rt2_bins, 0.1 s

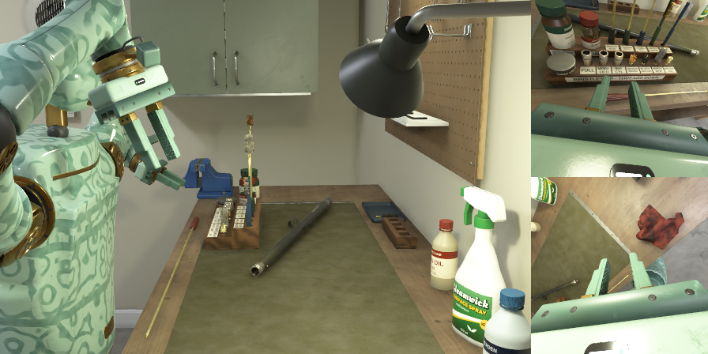R 325 -238 1263, 37 0 -93, -53 -82 -22, 32. L 194 633 1033, 87 -20 -44, -24 -97 -4, 31. Base. Camera 489 -1041 1397, -2 98 -20, 100 2 -1

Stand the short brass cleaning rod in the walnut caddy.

0 128 128 128 128 128 128 180 122 127 128 128 128 128 183 128 128 128
